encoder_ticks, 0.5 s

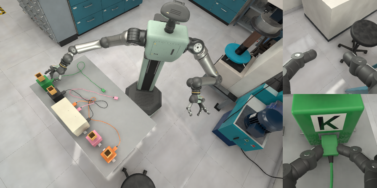R joints -32 41 63 75 -40 -22 137, 288 -887 49, 55 -54 -63, -66 -74 6, 17, tips 0 -18 143, 23 77 145, 0 17 145, -23 78 145. L joints 35 51 -54 139 69 -97 93, 556 264 257, 81 12 -57, 15 -99 1, 39, tips 0 29 145, 23 -98 133, 0 -27 146, -23 -102 129. Torso joints 777. Base. Camera 950 -245 1220, -46 10 -88, -6 99 14
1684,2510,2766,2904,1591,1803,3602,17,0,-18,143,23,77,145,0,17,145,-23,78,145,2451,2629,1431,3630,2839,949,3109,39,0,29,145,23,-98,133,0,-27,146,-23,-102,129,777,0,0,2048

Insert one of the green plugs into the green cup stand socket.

1677,2502,2775,2916,1585,1806,3602,21,0,-20,143,23,78,144,0,19,146,-23,79,144,2451,2630,1431,3631,2839,949,3110,39,0,30,145,23,-102,129,0,-28,146,-23,-102,129,777,0,0,2048
